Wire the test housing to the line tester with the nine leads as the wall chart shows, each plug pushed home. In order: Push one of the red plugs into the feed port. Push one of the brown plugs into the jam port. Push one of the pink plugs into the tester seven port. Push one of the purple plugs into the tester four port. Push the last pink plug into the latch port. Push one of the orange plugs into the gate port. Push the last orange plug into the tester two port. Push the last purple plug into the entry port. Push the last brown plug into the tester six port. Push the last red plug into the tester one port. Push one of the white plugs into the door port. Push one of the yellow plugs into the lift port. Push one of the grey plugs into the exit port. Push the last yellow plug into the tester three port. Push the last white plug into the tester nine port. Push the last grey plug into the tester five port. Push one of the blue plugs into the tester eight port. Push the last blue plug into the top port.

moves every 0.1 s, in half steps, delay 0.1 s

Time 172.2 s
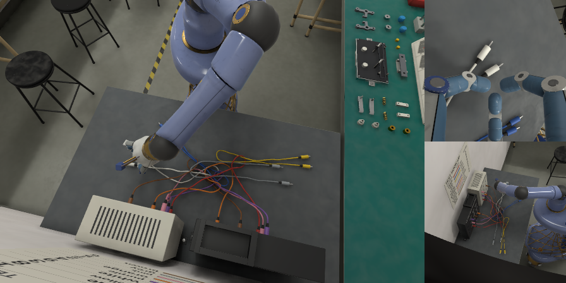C566 R444689321452585523498473596015t500484633i514508632m487507632e523587351

R501528502
hold
hold
hold
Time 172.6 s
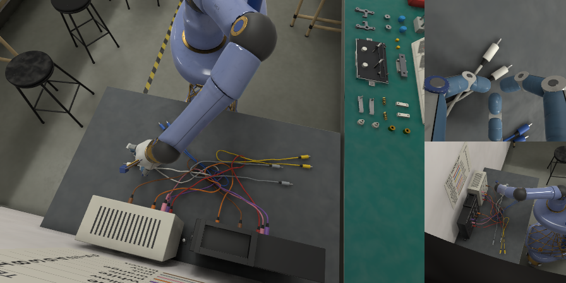C566 R444695322452585522498474596015t500484633i514508632m487507632e523591349

R499500498
R496502501498500501500
R494506502497500502500
R492508503497500502500
R495508504497500502500
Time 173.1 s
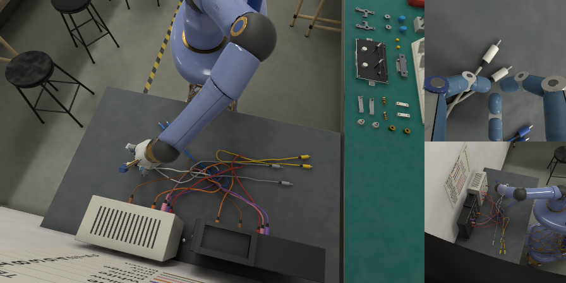C566 R443695322451585521498475597015t500484633i514508632m487507632e523591349

R497510502
R497510502
R496510501498500501500
R497510500
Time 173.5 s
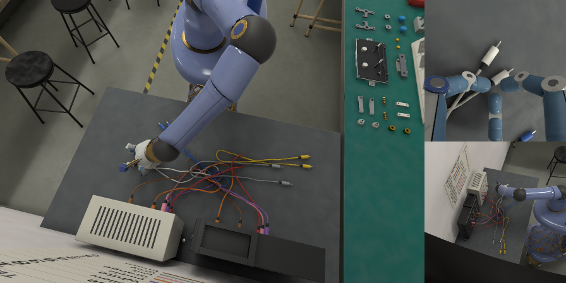C566 R442697322450584520498476597015t500484633i514508632m487507632e523593348

R500510500
R500510500
R500510500
R500510500
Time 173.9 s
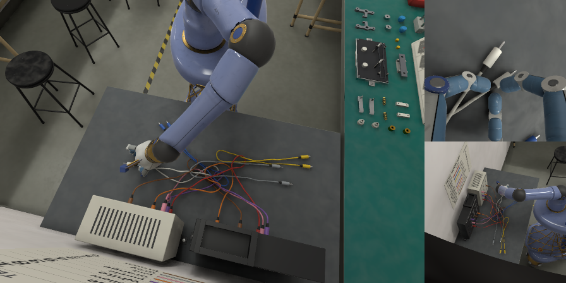C566 R442700322450584519498477597015t500485632i514508632m487507632e523594348

R500498500
R498498501
hold
hold
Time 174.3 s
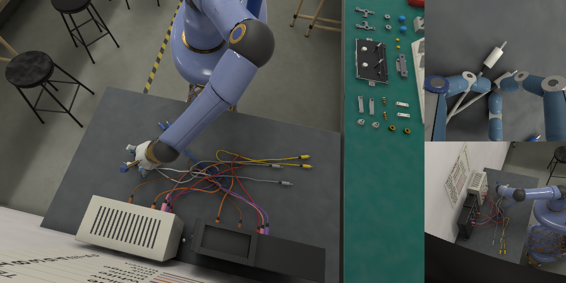C566 R442700322450584519498477597015t500485632i514508632m487507632e522594348

Rt500500501
hold
Rt500504500i497498500m503498500
R500502500t500505500i496498501m504498501
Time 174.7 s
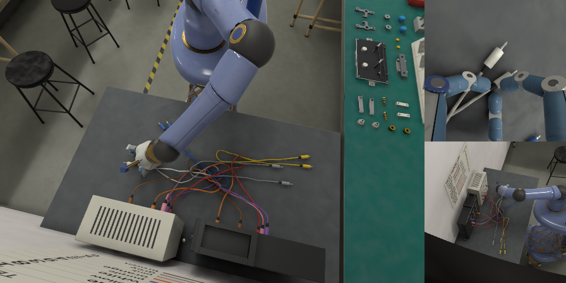C566 R442700322450584519498477597014t500485633i514508632m487507632e522594348

R500504500t500505500i496498500m504498500
R498504501t500505500i498499500m504497500
Rt500499500i500499500m505497500
R498506501t500501499i499499499m501499499
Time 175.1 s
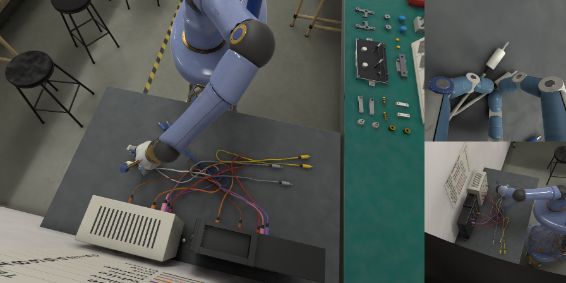C566 R442700322450584519498477597007t500489633i511507633m491505633e523595347

R498504501t500503498i496497498m504498497
R500498500t500505497i494497497m505497495
R500490500503498498500t500505497
R500482500505498496500t500505497i494497497m506496495
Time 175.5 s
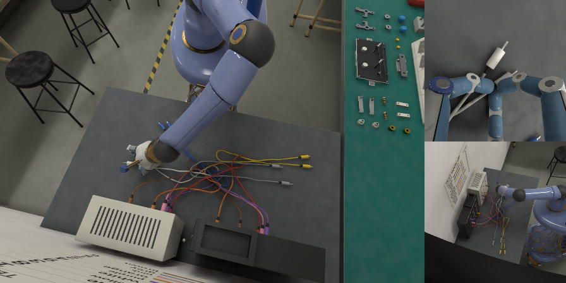C566 R442700322450584519498477597006t500489633i510506632m492505633e523595348

R499482498505500496500i497498499m505496496
R499488498
hold
hold
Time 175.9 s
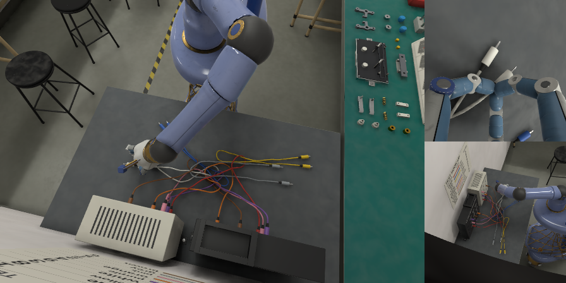C566 R442697322452585521497474597002t500490633i506504630m492506633e521592348

R501496514502500499500
R502492526t500507496i495497497m509494493
R504488536t500509494i493496495m511492491
R505482544i493496494m512492490
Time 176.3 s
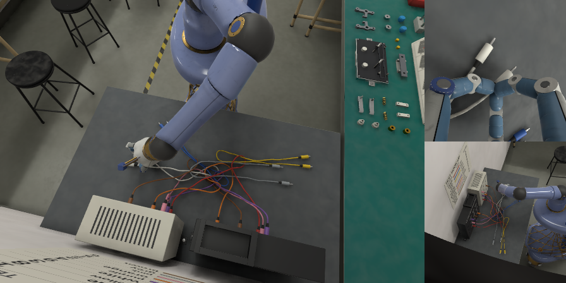C566 R442696325452585522497473596001t500491633i506503630m492506633e522591349

R503476542501498502500t500510494i492495494
R509468536501496502500t500510493i491495493m513491489
R525464517501486502500
R539462496503474500500t500510493m514490488
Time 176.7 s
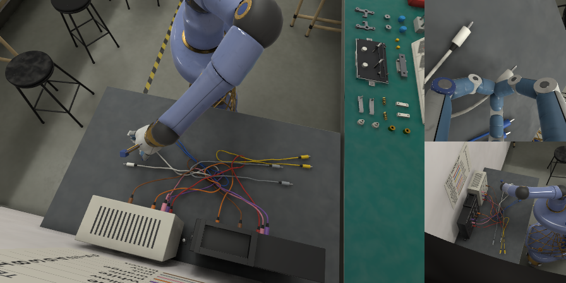C566 R443691333451585521495473596001t500492633i506504630m493507633e525584353

R553460478503464500500
R562462467501458502500
R573464457501452502500
R579466452500446500500
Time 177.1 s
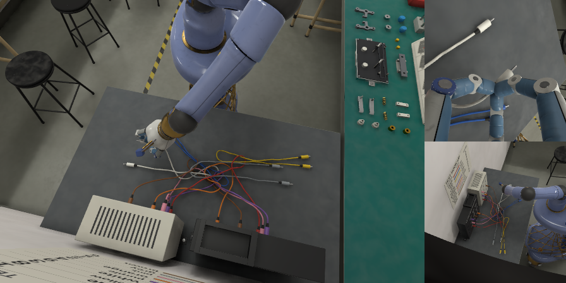C566 R454683329447584509472473592001t500492633i506504630m493507633e533575362

R581466448498444501500
R579466449498446501500t500512491i489493491m515489486
R578466448498444501500t500511492i490494492m514489487
R577466449498444501500t500512491i489493491m515489486
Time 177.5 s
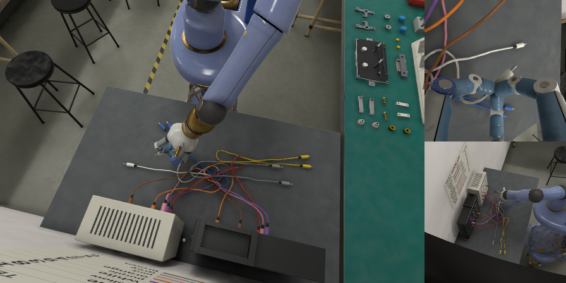C566 R471675318447584487438473573000t500492633i506504630m493507633e540567373

R579466449498444501500t500513490i487492489m517488484
R579466449500444500500t500515489i486492488m519487482
R577466449500444500500
R576466447498444501500i486491487
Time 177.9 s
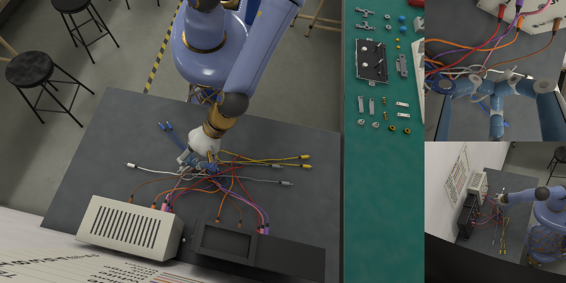C566 R488668306456583466414472542000t500492633i506503630m493507634e540560381

R574470449497448500500t500515488i485491487
R571474448497450500500
R559484449499454498500
R548498450499462498500
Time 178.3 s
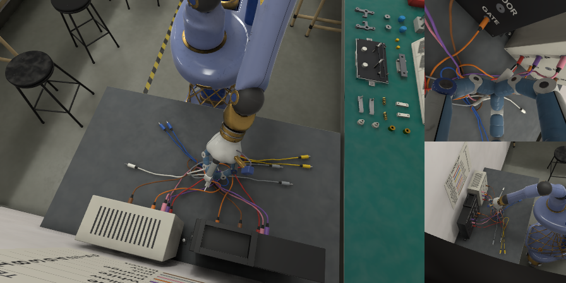C566 R504661294472582451404471505000t500492633i506504630m493507634e534555384

R526520451499474498500
R507540452499486498500
R494552458
R490554465
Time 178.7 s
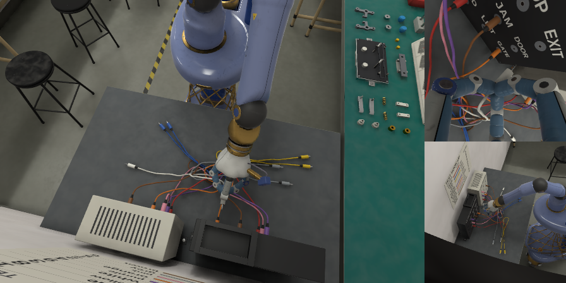C566 R511666282483582446406471485000t500492633i506504631m493507634e528559373

R490544475
R491530484
R494516492t500513489i487492488m517487483
Rt500511492i490494492m514489487
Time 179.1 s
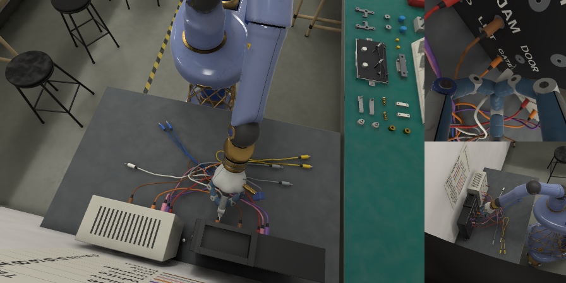C566 R510674277483582446405471485000t500492633i506504631m493507634e527564368

hold
hold
hold
R499500491503504498500
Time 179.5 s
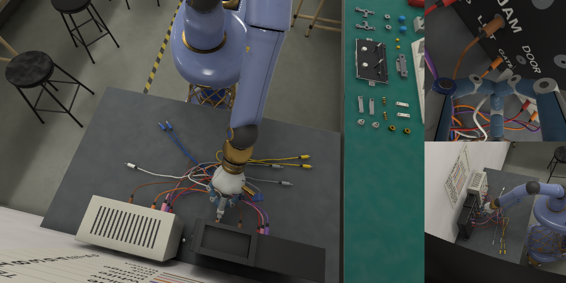C566 R509675277484582446405471485000t500492633i506504631m493507634e527565367

R497500485508508497500
R495500486506508498500
R497500490
R499500491
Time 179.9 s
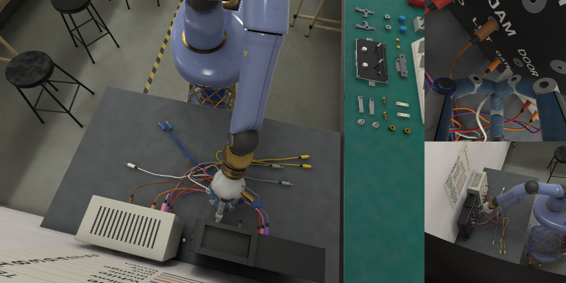C566 R509675275483584449404473488000t500492633i506504631m493507634e526566365

R499500491
R497500492
R498498494
hold
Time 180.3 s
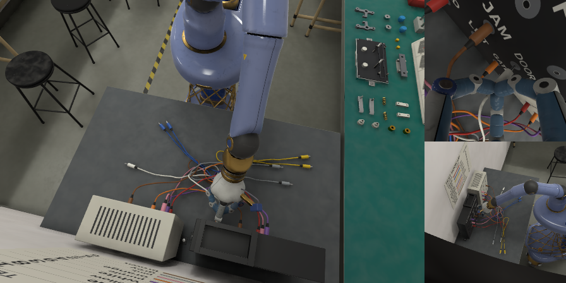C566 R508675273482584449404473489000t500492633i506504631m493507634e525567364

Rt500513490i488493490m516488485
Rt500514489i487492488m518487483
Rt500515488i485491487m519486481
R500500497497500500500
R499502498486496505500
R499502498474494509500
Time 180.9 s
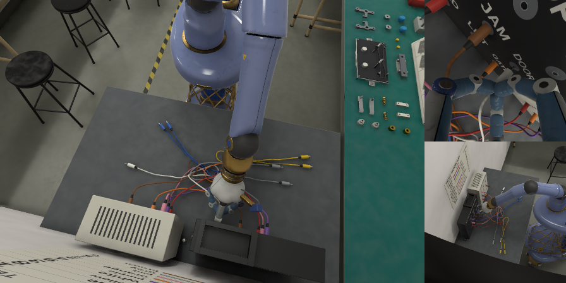C566 R508675272482583448404473489000t500492633i505504631m493507634e527567365

R499502498467492509500
R498498497467492509500e584544523
R497496492478496507500
R498496487t500514489i487492488m518487483
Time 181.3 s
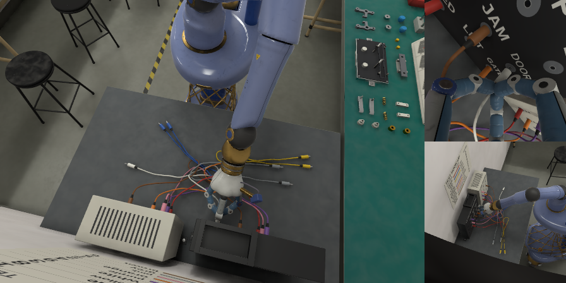C566 R508675272481570431407465490000t500492633i505503631m493507634e539572368

R494500482t500515488i485491486m520486481
R495500479
hold
hold
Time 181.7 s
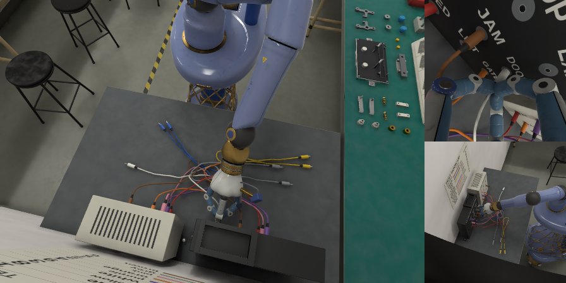C566 R508675270480568429407463491000t500492633i505503631m493506634e541575368

hold
R497500492m519487481
R498500494t500509492i492495492m513491487
R498500497t500496498i504502499m499498495
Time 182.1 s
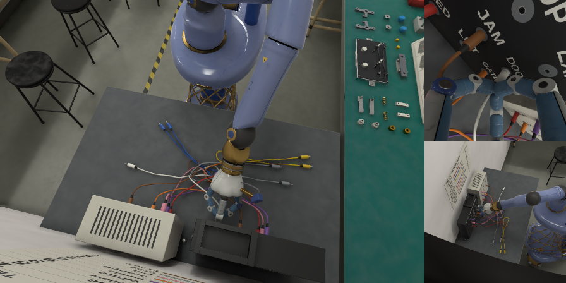C566 R508674270480567429407463491000t500492633i505503631m493506634e542575368

R499500498t500488499i513507501m489504498
R500496503t500486500i514508502m488506499
R503494508t500488501m489506501
R503490510t500496500m495503501
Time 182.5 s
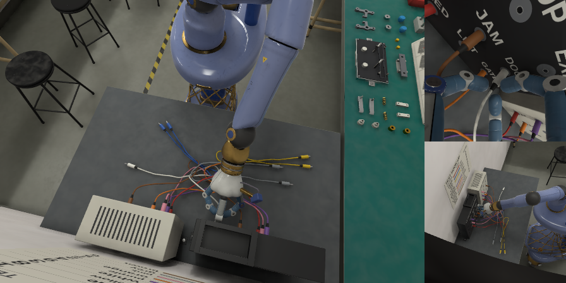C566 R508674270480567429407463491023t500480632i516509631m484510632e542575368

R502486513
R507480522t500501500
R510472530t500505500i498499500m502499500
R509460540501500502500t500506500i496498500m504498500
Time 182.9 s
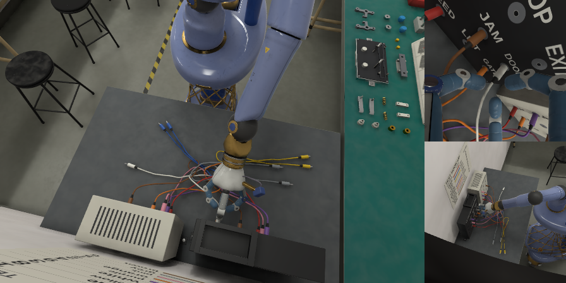C566 R509670274480567429407464491029t500478632i519511632m481511632e542572371

R513452545
R519454546504494499500t500503500i496498500m504498500
R525462544509488499500t500500499i498499499m501499499
R531474542516480498500t500504497i493496495m507496495
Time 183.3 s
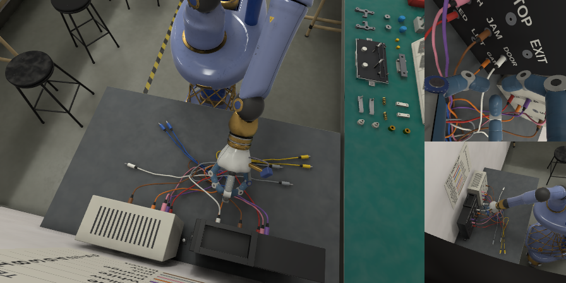C566 R513661284483569429408464487019t500484632i515509632m485509632e542562381

R542486541522472496500t500500499i499499499m502499499
R550502538529462496500t500505498i493496496m507496496
R558516535533454498500t500499502i502501503m498501503
R564520533533448501500t500502500i498499500m502498500
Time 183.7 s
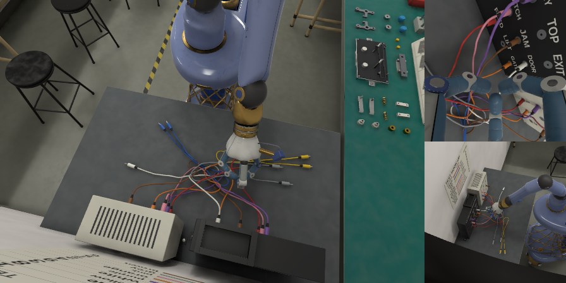C566 R524661294501582443415471456008t500487630i510506629m490506629e520549383

R571522533532444504500t500498502i503502503m497502503e391502453
R573524536528442504500m498501502
R577530538524440505500
R577532538518440504500
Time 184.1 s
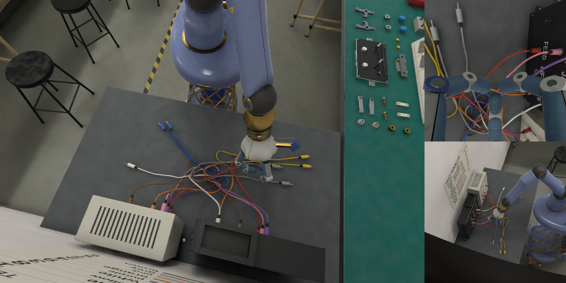C566 R540667302516592464442479421013t500485632i513507632m487507632e504551374

R578534539512438503500
R579534541506438501500
R578534542499438496500
R578536542496438491500
